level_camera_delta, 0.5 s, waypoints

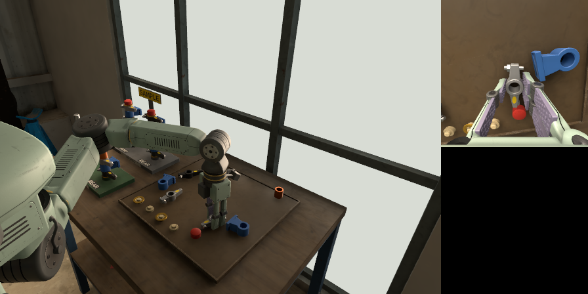R -6 593 658, 0 100 0, 58 0 -82, 30. Base. Camera 1443, 1 47 88, 100 -2 0

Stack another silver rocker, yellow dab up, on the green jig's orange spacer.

R400380548500459499490 B500500500
